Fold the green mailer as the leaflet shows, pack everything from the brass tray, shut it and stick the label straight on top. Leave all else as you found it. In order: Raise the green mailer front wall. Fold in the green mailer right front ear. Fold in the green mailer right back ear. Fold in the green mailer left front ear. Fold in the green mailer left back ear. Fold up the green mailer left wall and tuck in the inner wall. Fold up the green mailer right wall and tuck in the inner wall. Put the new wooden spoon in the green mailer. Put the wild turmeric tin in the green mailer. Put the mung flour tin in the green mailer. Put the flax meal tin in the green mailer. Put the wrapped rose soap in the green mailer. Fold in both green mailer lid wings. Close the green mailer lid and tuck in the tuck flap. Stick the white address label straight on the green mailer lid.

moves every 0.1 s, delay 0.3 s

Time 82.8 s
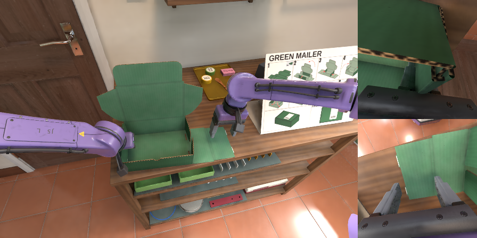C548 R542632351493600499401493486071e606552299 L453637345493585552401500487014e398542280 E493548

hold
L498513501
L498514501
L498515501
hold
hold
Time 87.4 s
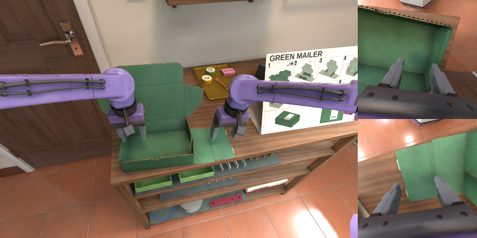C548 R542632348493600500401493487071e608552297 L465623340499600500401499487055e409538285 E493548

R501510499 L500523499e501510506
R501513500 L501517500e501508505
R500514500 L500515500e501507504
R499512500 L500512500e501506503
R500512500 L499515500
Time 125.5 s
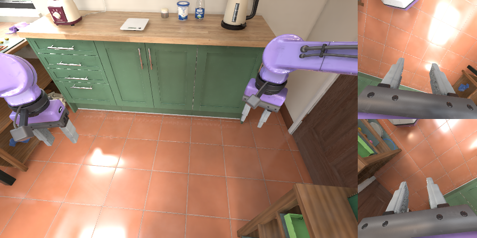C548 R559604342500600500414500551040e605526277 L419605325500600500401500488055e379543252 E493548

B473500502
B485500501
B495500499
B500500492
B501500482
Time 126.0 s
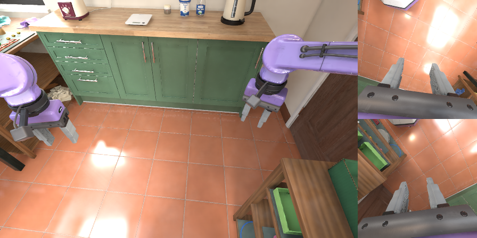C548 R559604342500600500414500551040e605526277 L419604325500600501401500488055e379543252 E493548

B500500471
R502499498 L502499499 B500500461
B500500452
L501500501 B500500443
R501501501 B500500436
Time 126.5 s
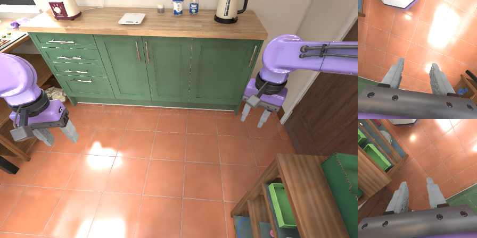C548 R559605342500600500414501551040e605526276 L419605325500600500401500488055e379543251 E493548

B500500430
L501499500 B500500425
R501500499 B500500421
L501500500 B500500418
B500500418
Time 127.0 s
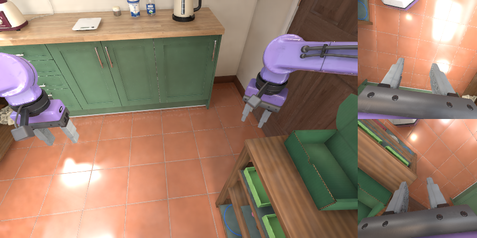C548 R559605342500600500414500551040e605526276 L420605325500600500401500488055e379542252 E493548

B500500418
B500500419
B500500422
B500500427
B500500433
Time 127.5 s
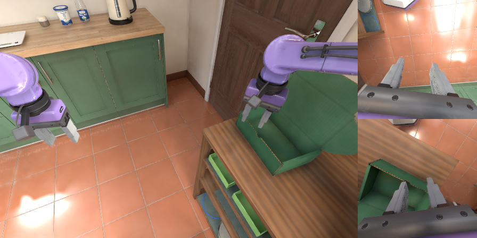C548 R559605342500600500414500551040e605526276 L420605325500600500401500488055e379542252 E493548

B500500440
B500500447
R499499500 B500500456
L499500499 B500500466
B500500477
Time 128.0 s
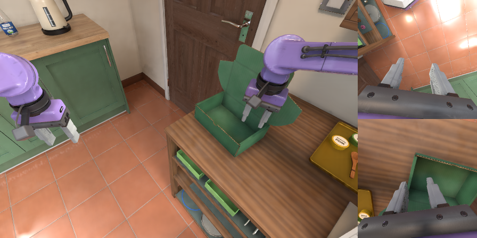C548 R559605342500600500414500551040e605526276 L420605325500600500401500488055e379542252 E493548

R499500500 L498500499 B500500487
R498500500
hold
hold
hold
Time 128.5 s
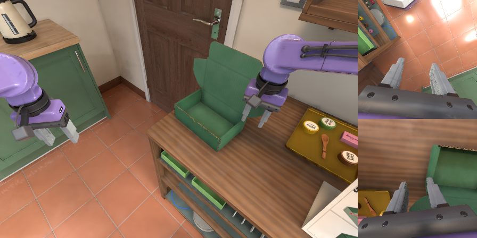C548 R559605342500600500414500551040e605526276 L420605325500600500401500488055e379542252 E493548

hold
R500498500 L500498500
R500492500e500492500 L500492500e500492500
R500483500e500483500 L500483500e500483500
R500476500e500476500 L500476500e500476500
R500476499e500475500 L500476499e500475500
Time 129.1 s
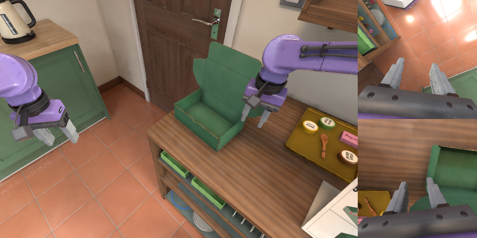C548 R559604342500600500414500551040e605526276 L419605325500600500401500488055e379542252 E493548

R500481500e500480500 L500481499e500480500
R500489500e500488500 L500490500e500489500
hold
hold
R500500500 L500499500
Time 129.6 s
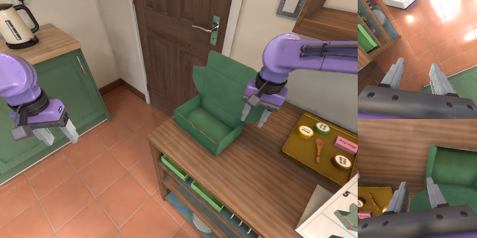C548 R558604342500600500414500551040e605526276 L419604325500600500401500488055e379542252 E493548

hold
hold
E498500
E481497
E451493
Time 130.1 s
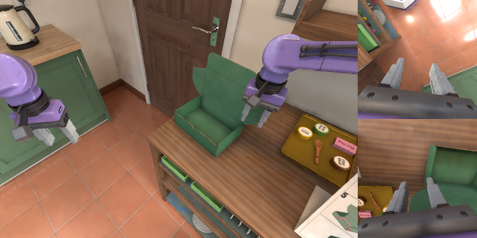C548 R559604342500600500414500551040e605526276 L419605325500600500401500488055e379542251 E493548

E417488
E393484
E387483
E401485
E433490
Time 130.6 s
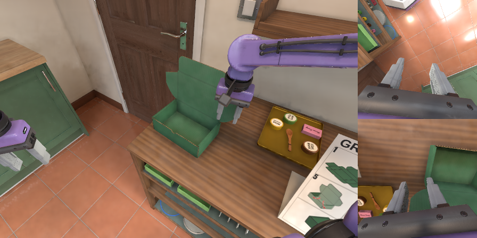C546 R534605352500600500405500532040e593527297 L402605305500600500406500467055e378543225 E480546

hold
hold
hold
hold
hold
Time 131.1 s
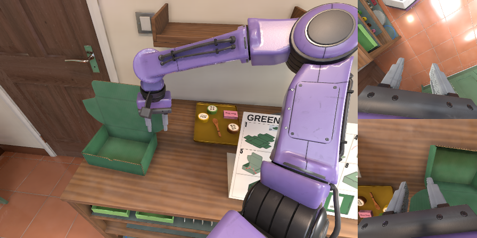C543 R484606354500600500400500492040e560528327 L381606259500600500426500432055e391544176 E457543

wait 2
Re494491493
Re487480482
Re479472474
Re476472470
Re473475469
Re472478469
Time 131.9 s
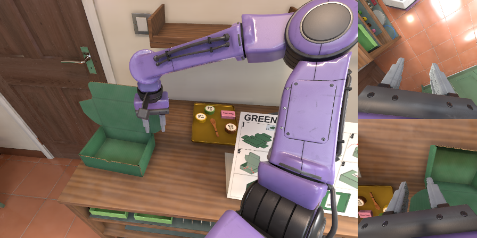C543 R482606354500600500400500490040e557525325 L381606257500600500428500431055e392544174 E456543

Re470481469
Re476486475
hold
hold
hold
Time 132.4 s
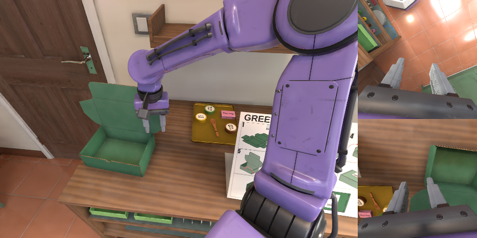C543 R482606354500600500400500490040e544514312 L381606257500600500428500431055e392544174 E456543

R512511500500502500500
R523523499500505500500
R534534498500507500500
R540539500500509500500
R544539506500510500500
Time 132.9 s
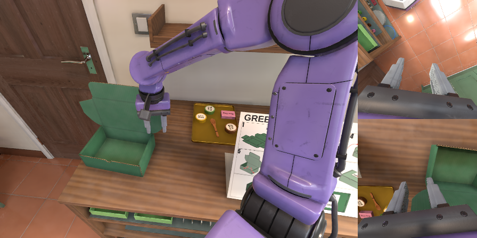C543 R485608354500600500400500492040e541512308 L381606257500600500427500431055e392544174 E456543

R545537514500510500500
R544530525500510500500
R543524533500510500500e513513520
R541518541501510500500e514515522
R541514544501508500500e515516522
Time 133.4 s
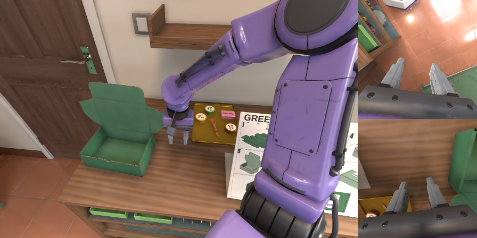C543 R503626357500600499400500506040e546513311 L381606257500600500428500431055e392544174 E456543

R541511546501502499500e518518522
R541509546501495499500
R541507545501489499500
R542506544501487500500
R541505543500486500500e518522517
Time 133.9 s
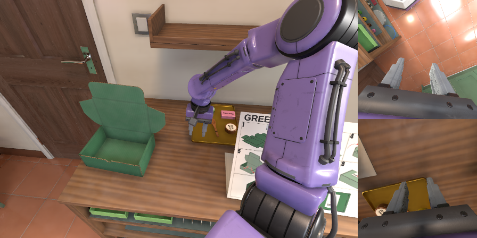C543 R522633375500600500401500517040e553520321 L381606257500600500427500431055e392544174 E456543

R539504540500487500500
R533503534501489499500
R525502526501491499500
R515501515
R506500507
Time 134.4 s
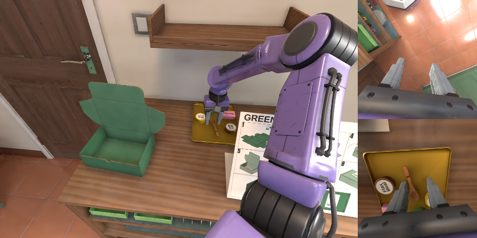C543 R541636394499600499400499497040e563531330 L381606257500600500428500431055e392544174 E456543

hold
hold
hold
R499512501
R499524501
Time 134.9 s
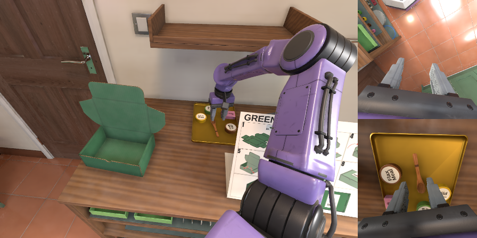C543 R546637400500600500400500491040e565535332 L381606257500600500428500431055e392544174 E456543

R499533501
R498533501
R499528500
R500521499
R500511500
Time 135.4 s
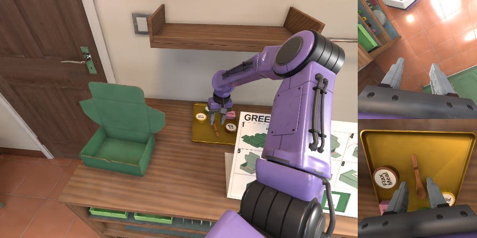C543 R546645400500600500400500491040e564539335 L381606257500600500427500431055e392544174 E456543

R500504500
hold
hold
R500501500
R500502500
hold
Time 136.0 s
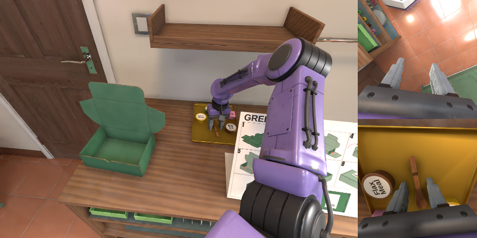C543 R546652400500600500400500491040e563543338 L381606257500600500428500431055e392544174 E456543

hold
hold
R500500500
R500499500
hold
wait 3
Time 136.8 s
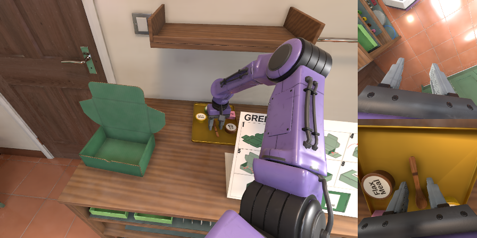C543 R546652400500600500400500491040e563543338 L381606257500600500427500431055e392544174 E456543

R500500500500499500496
hold
R500499500500500500496
hold
R500500500500500500496
hold
R500500500500500500496
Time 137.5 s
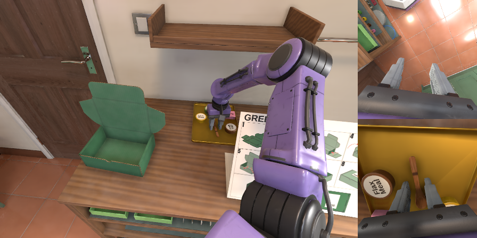C543 R546652400500600500401500490032e563543338 L381606257500600500427500431055e392544174 E456543

hold
R500499500500500500496
hold
R500500500500500500496
hold
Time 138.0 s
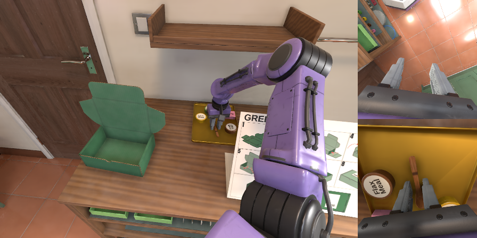C543 R546652400500600500400500490024e563543338 L381606257500600500427500431055e392544174 E456543

R500500500500500500496
hold
R500500500500500500496
hold
hold
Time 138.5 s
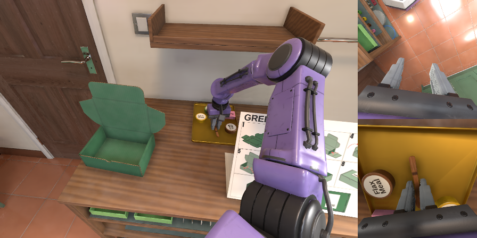C543 R546652400500600500400500490015e563543338 L381606257500600500428500431055e392544174 E456543

R499483498e505491493
R495468494500501500500
R484460483500505500500
R473465469500510500500
R463474459500514500500
R459482454499516500500e475467476
R457488452499516500500e474472476
